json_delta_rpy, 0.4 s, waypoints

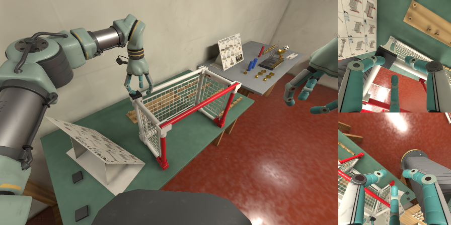R 402 -331 484, 0 0 -100, -85 52 0, 41, tips 0 -29 147, 25 15 147, -25 14 146. L 623 159 350, -2 3 -100, 99 16 -2, 52, tips 0 35 146, 29 -16 144, -31 -18 147. Base. Head 3 44. Camera 104 2 716, 72 4 -70, 5 -100 0

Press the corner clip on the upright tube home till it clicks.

{"right": {"position": {"x": 2.8, "y": 0.1, "z": -0.8}, "rotation": {"roll": 0.0, "pitch": 0.1, "yaw": 0.0}, "thumb": {"thumb_x": 0.0, "thumb_y": -0.5, "thumb_z": 0.2}, "index": {"index_x": -0.4, "index_y": -0.5, "index_z": -0.2}, "middle": {"middle_x": -0.1, "middle_y": 0.0, "middle_z": -0.1}}, "left": {"position": {"x": 2.7, "y": -0.6, "z": -0.5}, "rotation": {"roll": -0.5, "pitch": 0.0, "yaw": 0.0}, "grip": 0.39, "thumb": {"thumb_x": 0.0, "thumb_y": 0.1, "thumb_z": 0.0}, "index": {"index_x": 3.7, "index_y": -3.9, "index_z": 5.5}, "middle": {"middle_x": 0.2, "middle_y": 0.5, "middle_z": -0.1}}, "base": {"forward": 0.1, "left": -0.2, "turn_left": 0.0}}
